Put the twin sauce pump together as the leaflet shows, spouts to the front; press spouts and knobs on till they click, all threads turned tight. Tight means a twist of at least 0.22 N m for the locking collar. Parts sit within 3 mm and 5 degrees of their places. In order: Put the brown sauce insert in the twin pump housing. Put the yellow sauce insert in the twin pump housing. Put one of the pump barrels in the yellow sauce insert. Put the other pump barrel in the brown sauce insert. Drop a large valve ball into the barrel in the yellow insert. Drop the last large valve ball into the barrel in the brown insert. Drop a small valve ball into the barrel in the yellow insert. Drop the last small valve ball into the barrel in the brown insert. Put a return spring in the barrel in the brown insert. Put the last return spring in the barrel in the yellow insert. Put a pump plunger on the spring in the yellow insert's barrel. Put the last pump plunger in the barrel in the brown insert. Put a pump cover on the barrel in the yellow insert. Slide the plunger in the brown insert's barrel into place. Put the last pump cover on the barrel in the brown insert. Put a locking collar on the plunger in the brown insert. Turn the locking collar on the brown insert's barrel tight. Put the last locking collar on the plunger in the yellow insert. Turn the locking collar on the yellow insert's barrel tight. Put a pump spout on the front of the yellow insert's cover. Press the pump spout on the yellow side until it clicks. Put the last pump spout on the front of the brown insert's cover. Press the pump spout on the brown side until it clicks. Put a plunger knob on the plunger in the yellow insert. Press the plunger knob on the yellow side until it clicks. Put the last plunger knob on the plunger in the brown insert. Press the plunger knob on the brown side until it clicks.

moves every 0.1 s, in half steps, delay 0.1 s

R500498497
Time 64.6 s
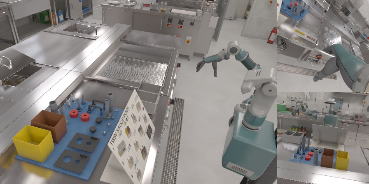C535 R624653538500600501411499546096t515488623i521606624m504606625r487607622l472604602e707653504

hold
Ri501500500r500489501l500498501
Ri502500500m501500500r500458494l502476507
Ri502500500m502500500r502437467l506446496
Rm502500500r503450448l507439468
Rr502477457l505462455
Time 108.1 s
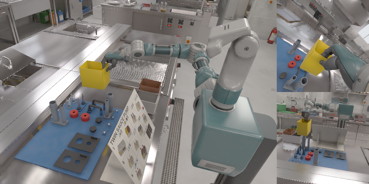C535 R468639503466594509410465525000t515544623i523555625m507555625r490543556l478542551e586605498

R604502545
R605506538i494472484
R607508534
R608512529
R611514527e578562453
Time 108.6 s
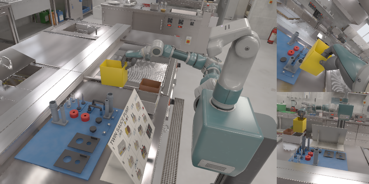C535 R495641514466594509410465524000t515544623i523555625m507555625r490543556l478542551e610621492

R611518521e573564448
R611522518e570560442
R608528515t507542470m497474482e564554440
R606532511e560550435
R605538507e555548431
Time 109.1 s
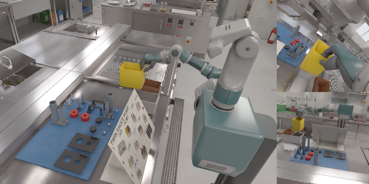C535 R523648520466594509410465524000t515544623i523555625m507555625r490543556l478542551e629636478

R602546504e550542431
R592556503e541540434
R576564502e530538440
R548560499e518530456
R524552498e508522472
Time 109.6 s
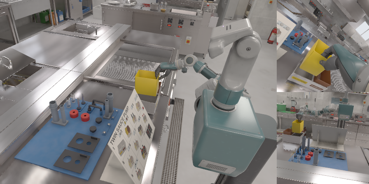C535 R546662521466594509410465524000t515544623i523555625m507555625r490543556l478542551e641646461

R507530498e501514487
R501512499501502499500
hold
hold
hold
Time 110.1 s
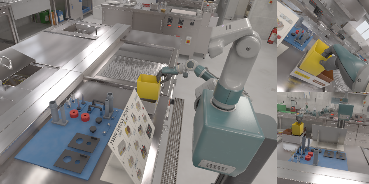C535 R548667521467594509410465525000t515544623i523555625m507555625r490543556l478542551e642649457

hold
hold
R494500497
R494500497500500503500
hold
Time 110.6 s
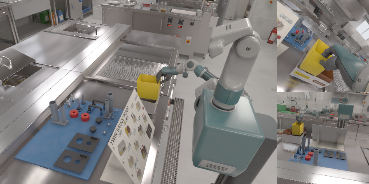C535 R547668521467594509410465525000t515544623i523555625m507555625r490543556l478542551e642649457

hold
R499500496501500504500
R497504494502500510500
R496506493502500513500t507542471
R496506493502500513500e503510489
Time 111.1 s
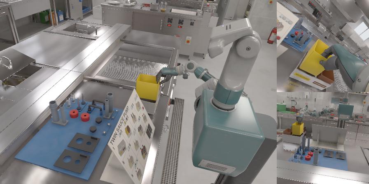C535 R547668521462592510411461525000t515544623i523555625m507555625r490543556l478542551e642651456

R497512494e507498493
R499518496e507492498
R499518496e504490501
R497516497e504490501
R497518497e503492503
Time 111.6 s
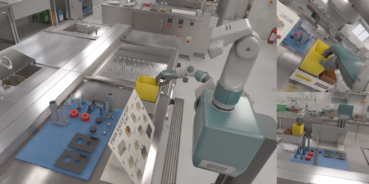C535 R546672520459591510413457525000t515544623i523555625m507555625r490543556l478542551e644650454

R500518497e503492503
R500512497e504488504
R500504497e503488506
Re503486506
hold
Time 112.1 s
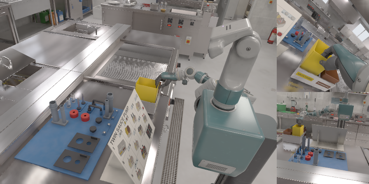C535 R546676520459591510413457525000t515544623i523555625m507555625r490543556l478542551e645647455

hold
Rt506541472i494471483m497474481
hold
hold
R499506499e501494504
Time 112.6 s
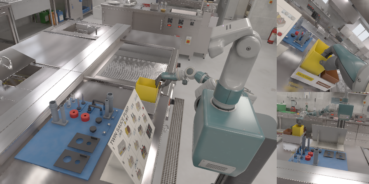C535 R546676520459590510413457525000t515544623i523555625m507555625r490543556l478542551e646645455

R499516499503502500500e503488506
R497532497e502486507
R499544496e499492507
R500554497e496500507
R500554497
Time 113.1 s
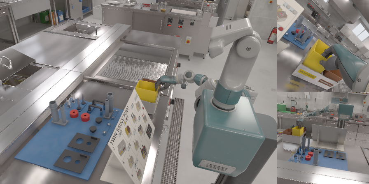C535 R546683521459591511413458525000t515544623i523555625m506555625r490543556l478542551e647642456

R500544497
R500530497
R500516497
Re497496506
hold
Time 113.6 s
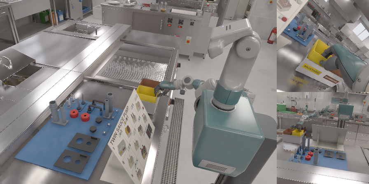C535 R546692520459590511413457525000t515544623i523555625m506555625r490543556l478542551e645646455

R499498499e499486513
Re497494509
hold
hold
hold
R497504497500500500500
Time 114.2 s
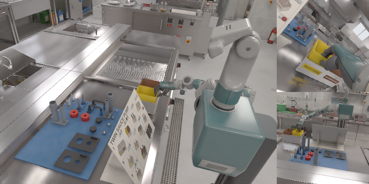C535 R546692521459591511413457525000t515544623i523555625m506555625r490543556l478542551e646642457

R497512497499498499500t504532481i495477488m498479487
R497510497t501512495i499492497m499492496
Rt500499500i500501500m500501500
Ri499502500
Rt500499500i499502500m500502500
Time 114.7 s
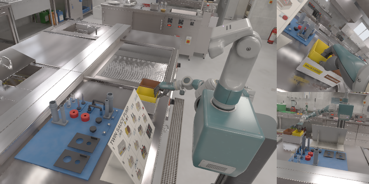C535 R546694521460591510413458525000t515542623i524557625m506557626r490543556l478542551e645643458

Rt500499500i500502500m500502500
Rt500493500i500505500m500505500r500499501l500499501
Rt500486500i500510499m500510499r500499502l501497503
Rt500488501i500508500m500507500r500498506l501497504
Rt500493501i500503500m500503500r500499504l501499505
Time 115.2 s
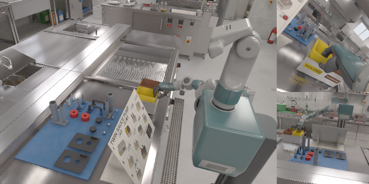C535 R546694520459591510413458525018t515532623i523565625m506565625r490542557l478540553e645643457

Rl500500504
Rm500499500r500500502
Rl500500502
Rr500500502
Rr500500502l501500502
R497496497r500500502
R497478497r500500502
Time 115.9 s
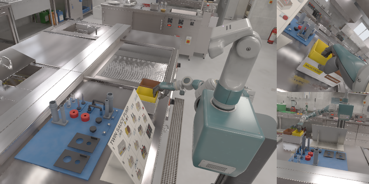C535 R546694520459591510413458525023t515528624i523566625m506566625r490541564l478539559e645643457

R494454497t500497500i500503500m500503500r500500502
R484428496500506497500t500491500i500509500m500509500
R472416492499512496500t500489500i500511500m500511500
R460434489497514494500
R457462489497514494500e482408547
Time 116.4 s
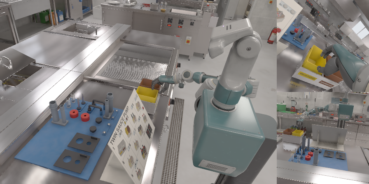C535 R542678520463592512413461531043t515518624i523576625m506576625r490541566l479539559e647625464

R457478489497514494500e475426543
R457480487499514496500e471454536
R454480484497514494500e478494526
R440478481496520493500e472544526
R423478481496528490500e453560540
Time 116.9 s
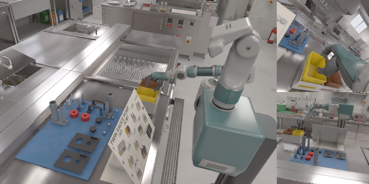C535 R531673517470594513416467543045t515517624i523577625m506577625r490541566l479539559e641618472

R409476484496536487500e425546561
R402480483494538486500e401514577
R399484480493538487500e382486581
R401490479490538487500
R402492478489540489500
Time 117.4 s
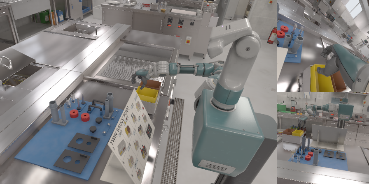C535 R510669513483597515428478566045t515517624i523577625m506577625r490541566l479539559e622623486

R402496478489540489500
R402500478490538490500
R402504478489536492500
R405510477487536493500
R409514476487536493500e357460487
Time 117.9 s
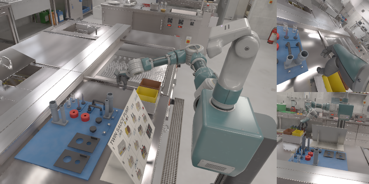C535 R485669509496600507453491588045t515517624i523577625m506577625r490541566l479539559e583607498

R425520480490530496500
R445524485493522499500
R472524492496512499500
R490512496
R500500497500502500500
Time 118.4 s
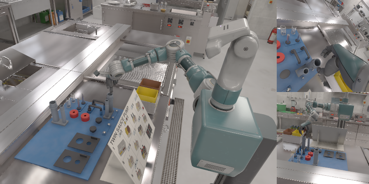C535 R470675505500600500472500596045t515517624i523577625m506577625r490541566l479539559e556602494

R501498496
hold
hold
hold
hold
hold
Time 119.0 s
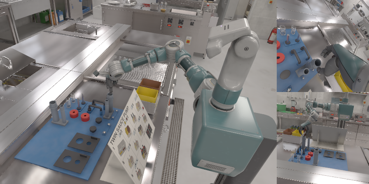C535 R470675505500600500473500596045t515517624i523577625m506577625r490541566l479539559e555602494

hold
R504498496
hold
R504496496
hold
R503498497
hold
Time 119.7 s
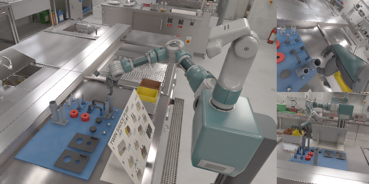C535 R470675505500600500473500596045t515517624i523577625m506577625r490541566l479539559e556602494

R500506497
R499520496499498501500
R497532494
R500534497
R500530497
R503524497
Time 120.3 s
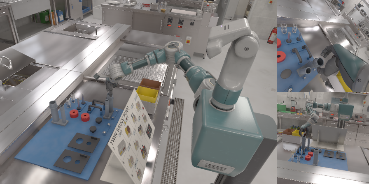C535 R470680505500600500472500596045t515517624i523577625m506577625r490541566l479539559e555605494

R503516497
Re496500499
hold
hold
Rt500506500i500496500m500495500
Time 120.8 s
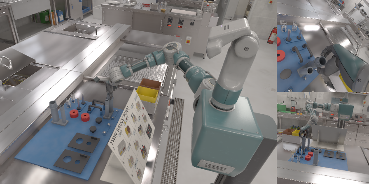C535 R470684505500600500472500596045t515517624i523577625m506577625r490541566l479539559e554605494

hold
Ri500496500m500495500
Rt500504500i500496500m500495500
Rt500504500i500496500m500495500
Rt500499500i500496500m500500499
Rt500501500i501500500m500498499
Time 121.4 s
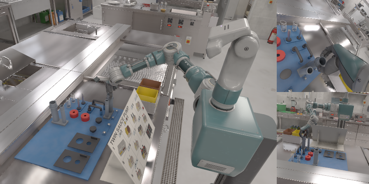C535 R470684505500600500472500596034t515523625i523571625m506571626r490541566l479539559e554605494

R501500496t500510498i500497499m500495498r500500499l500500499
Rt501518496i499494499m500491498r500500497l500500497
Rt502522494i499490498m499488497l501500497
Rr500500497
Ri499490498m499488496r500500497l501501498
Rt501521494l501500498
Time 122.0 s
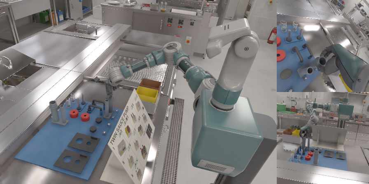C535 R469684505500600500472500596030t516524624i524570625m506570625r490541562l479539556e553605494

Rt501515497i499494499m500492498r500500497l500500498
Rl500500498
Rt501515496r500501497l500500498
R501496499l500501498
R501478499t501516496r500501498l500501498
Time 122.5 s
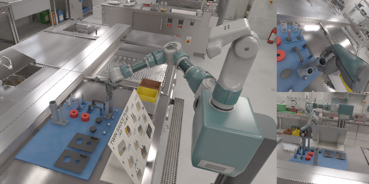C535 R470684505500600500472500596031t515524625i524569625m506570626r490541559l479540553e553605494

R501456499r500501498
R503424497t501517496m500491497l500501499
R507402498499496501500t501519495i499492498m500490497r499501499e528472505
R520394503500484500500t501521494i499491497m500489496e550472509
R534402511500474500500t501522494e571482513
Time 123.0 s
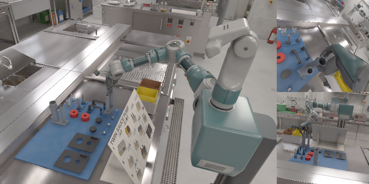C535 R470672505499600499471500596031t515524624i524570625m506570626r490542556l478541551e557602495

R544420515500466500500i499491498r500501500
R547436518500462500500
R547452518500462500500
R546462516500462500500
R547468515500462500500
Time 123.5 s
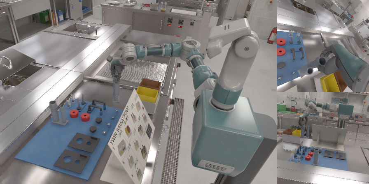C535 R480653509499600500445500583030t515524624i524569625m506570625r490543556l478542551e577602497

R547472515500462500500
R548476516500462500500
R548480516500460500500
R548482516500460500500
R548484516500462500500
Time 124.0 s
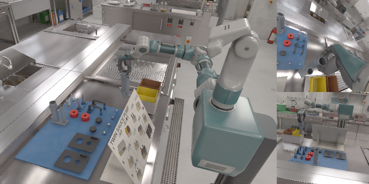C535 R492647514499600500420500560030t515524624i524569625m506570625r490543556l478542551e594609497

R548486516500462500500
R548490516500462500500
R548492516501462499500
R548494516501462499500
R547496515500460497500e515522493
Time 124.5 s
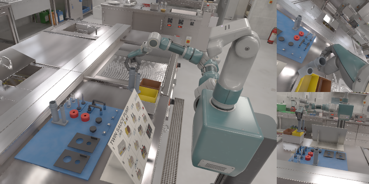C535 R504645519499600500405499530030t515524624i524569625m506570625r490543556l478542551e605616494

R547498515499460499500e514518494
R546500516500460500500e515516493
R548506516500462500500
R547508515500464500500
R543512513501466499500
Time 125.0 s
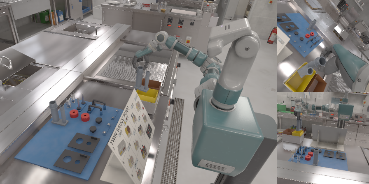C535 R516646524499600500400499493030t515524624i524569625m506570625r490543556l478542551e610621492

R534518511501472499500
R524522507499480499500
R514516503499490499500
hold
hold
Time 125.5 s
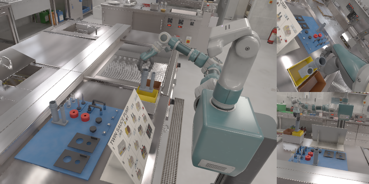C535 R523650527499600499403499475030t515524624i524569625m506570625r490543556l478542551e610621492

hold
hold
R500500494497500497500
R498506493494502497500
R498530493494502497500
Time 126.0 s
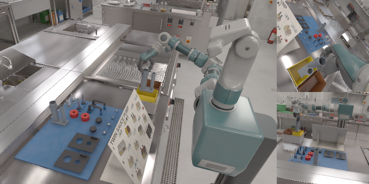C535 R523650527500600499403500475030t515524624i524569625m506570625r490543556l478542551e610621492

R501558496
R503582497e507512496
R503588497e508514494
R503582497
R504572496
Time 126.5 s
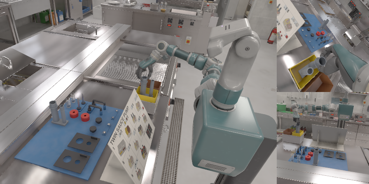C535 R522666526501600496403500476030t515524624i524569625m506570625r490543556l478542551e611623491

R504554496
R501536496
R501522496
R501514496e493490504
R503506497e493490504
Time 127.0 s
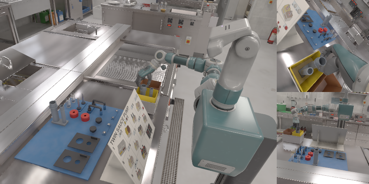C535 R522680526501600496403500476030t515524624i524569625m506570625r490543556l478542551e611623491

hold
R501498496
hold
hold
hold
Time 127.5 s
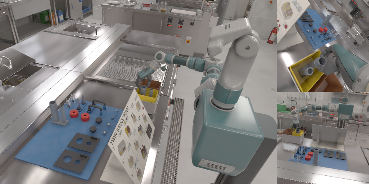C535 R522681526501600496403500476030t515524624i524569625m506570625r490543556l478542551e611621491

R500504497
R499512499499500501500t502517496i499493498m500492498
Rt501506499i500498499m500497499
R501502499t500499500i500501500m500501500
Rt500499500i500501500m500501500
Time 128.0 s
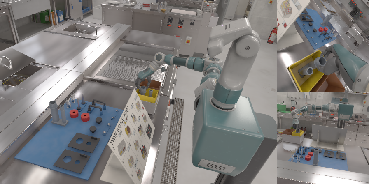C535 R522683526500600495403499476032t516523625i524570625m506570626r490543556l478542551e610621492

Rt500498500i500502500m500502500
Rt500498500i500502500m500502500
Rt500494500i500506500m500506500r500499501l500499501
R501498496r500500503l500500503
Rr500498506l500499503
Rr500499503l501498506
